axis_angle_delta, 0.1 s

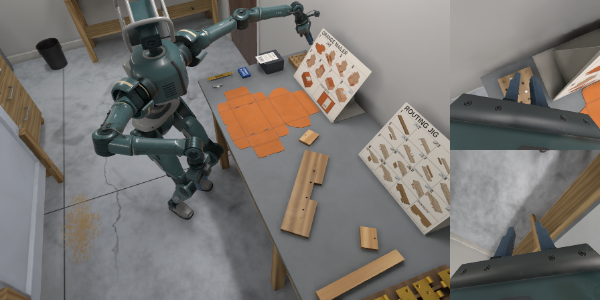R 471 -350 148, 0 -1 -100, -15 99 0, 41. L 496 741 157, 43 15 -89, 25 -97 -4, 20. Base. Camera 989 -875 1176, -39 52 -76, 86 51 -8

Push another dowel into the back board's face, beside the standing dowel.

right position: 0.0 0.0 0.0
left position: 0.1 1.2 -4.8; rotation: -0.15 -0.41 0.90 6.6
base: 0.0 0.0 0.0
